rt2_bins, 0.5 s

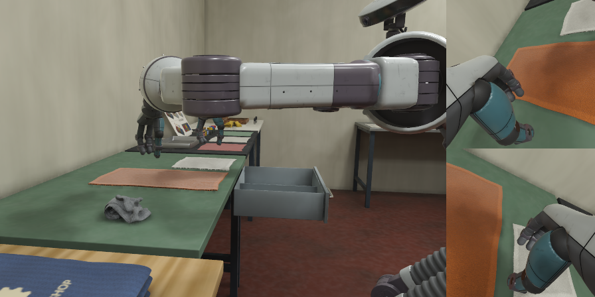R 843 -93 940, 0 -1 -100, 100 2 0, 60, tips 21 18 153, 30 98 155, 6 98 155. L 843 262 944, 0 -1 -100, -92 39 0, 59, tips 21 -18 153, 30 -98 154, 6 -98 154. Base. Camera -15 1182 1149, 52 -84 -16, -85 -53 1

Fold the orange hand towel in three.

0 199 170 114 128 128 158 126 128 128 128 128 128 128 128 128 128 174 119 114 128 128 195 126 128 128 128 128 128 128 128 128 128 128 128 128
